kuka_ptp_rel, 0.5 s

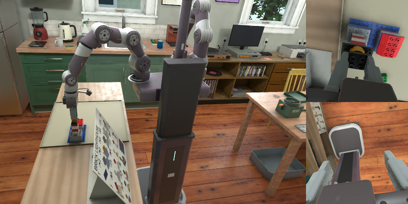R joints -4 -2 17 133 0 33 4, 303 -171 304, 0 0 -100, 0 -100 0, 94. L joints 106 26 40 83 0 32 -22, -51 575 171, 0 0 -100, 100 -9 0, 31. Torso joints 868. Base. Camera -1124 496 866, 82 -28 -50, -28 -96 8

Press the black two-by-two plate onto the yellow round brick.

R: PTP_REL {A1 -0.16, A2 -0.04, A3 -0.02, A4 0.02, A5 -0.05, A6 0.04, A7 0.20}
L: PTP_REL {A1 0.06, A2 0.78, A3 -0.04, A4 -0.59, A5 0.00, A6 -0.12, A7 -0.06}
L: GRIP(0.0)
